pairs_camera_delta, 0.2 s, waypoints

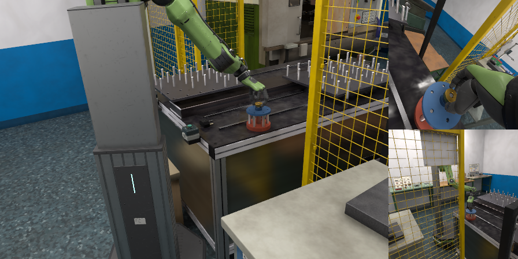R 317 -129 1661, 14 91 38, 79 13 -60, 36, tips 16 21 124, 24 73 126, 6 72 126, -10 43 55. Base. Camera 747, -7 -90 -43

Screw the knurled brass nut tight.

rotation rx=-2.3 ry=-27.0 rz=-11.6 grip=-1 thumb thumb_x=+0 thumb_y=+1 thumb_z=+0 index index_x=+0 index_y=-1 index_z=+0 middle middle_x=+0 middle_y=+0 middle_z=+0 ring ring_x=+0 ring_y=+0 ring_z=+0 | base forward=+0 left=+0 turn_left=+0.0
